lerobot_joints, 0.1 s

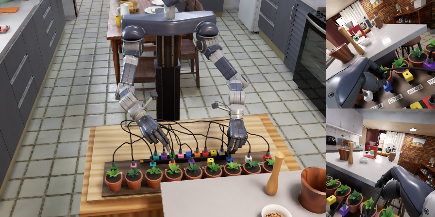R joints 11 67 -21 45 56 -50 -7, 779 -98 245, 30 56 -78, 89 12 43, 0, tips 15 37 125, 23 48 125, 6 54 126, -10 42 57, -22 41 53. L joints 24 66 -49 54 42 -54 18, 749 187 147, 21 -19 -96, -98 1 -21, 0, tips 16 -38 125, 23 -52 125, 6 -52 126, -10 -42 58, -22 -42 52. Torso joints 625. Base. Camera 1816 -194 1125, -82 7 -56, 9 100 -2
{"right_j1.pos": 10.9, "right_j2.pos": 67.1, "right_j3.pos": -20.6, "right_j4.pos": 45.5, "right_j5.pos": 56.4, "right_j6.pos": -49.7, "right_j7.pos": -6.9, "right_grip.pos": 0, "right_thumb_x.pos": 15.5, "right_thumb_y.pos": 37.2, "right_thumb_z.pos": 124.7, "right_index_x.pos": 23.1, "right_index_y.pos": 47.6, "right_index_z.pos": 124.7, "right_middle_x.pos": 5.9, "right_middle_y.pos": 53.9, "right_middle_z.pos": 125.9, "right_ring_x.pos": -9.8, "right_ring_y.pos": 42.2, "right_ring_z.pos": 57.4, "right_little_x.pos": -21.8, "right_little_y.pos": 41.3, "right_little_z.pos": 52.6, "left_j1.pos": 23.7, "left_j2.pos": 65.9, "left_j3.pos": -48.7, "left_j4.pos": 54.4, "left_j5.pos": 41.6, "left_j6.pos": -54.1, "left_j7.pos": 18.4, "left_grip.pos": 0, "left_thumb_x.pos": 16.0, "left_thumb_y.pos": -38.1, "left_thumb_z.pos": 124.5, "left_index_x.pos": 23.4, "left_index_y.pos": -51.8, "left_index_z.pos": 125.3, "left_middle_x.pos": 6.3, "left_middle_y.pos": -52.4, "left_middle_z.pos": 125.8, "left_ring_x.pos": -10.0, "left_ring_y.pos": -42.2, "left_ring_z.pos": 57.5, "left_little_x.pos": -21.8, "left_little_y.pos": -41.5, "left_little_z.pos": 52.3, "t1.pos": 625.3, "forward.pos": 0.0, "left.pos": 0.0, "turn_left.pos": 0.0}

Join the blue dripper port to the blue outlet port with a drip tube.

{"right_j1.pos": 10.7, "right_j2.pos": 67.1, "right_j3.pos": -20.6, "right_j4.pos": 45.1, "right_j5.pos": 56.4, "right_j6.pos": -49.6, "right_j7.pos": -7.1, "right_grip.pos": 0, "right_thumb_x.pos": 15.7, "right_thumb_y.pos": 44.1, "right_thumb_z.pos": 122.5, "right_index_x.pos": 22.9, "right_index_y.pos": 46.1, "right_index_z.pos": 124.4, "right_middle_x.pos": 5.6, "right_middle_y.pos": 49.1, "right_middle_z.pos": 123.7, "right_ring_x.pos": -9.9, "right_ring_y.pos": 42.5, "right_ring_z.pos": 58.0, "right_little_x.pos": -21.5, "right_little_y.pos": 41.3, "right_little_z.pos": 52.7, "left_j1.pos": 23.4, "left_j2.pos": 66.5, "left_j3.pos": -54.1, "left_j4.pos": 55.9, "left_j5.pos": 35.2, "left_j6.pos": -55.3, "left_j7.pos": 21.3, "left_grip.pos": 0, "left_thumb_x.pos": 15.6, "left_thumb_y.pos": -45.2, "left_thumb_z.pos": 122.4, "left_index_x.pos": 22.6, "left_index_y.pos": -48.8, "left_index_z.pos": 124.3, "left_middle_x.pos": 5.8, "left_middle_y.pos": -47.2, "left_middle_z.pos": 123.6, "left_ring_x.pos": -10.2, "left_ring_y.pos": -42.5, "left_ring_z.pos": 58.0, "left_little_x.pos": -21.6, "left_little_y.pos": -41.5, "left_little_z.pos": 52.3, "t1.pos": 626.1, "forward.pos": -0.1, "left.pos": 0.1, "turn_left.pos": 0.0}
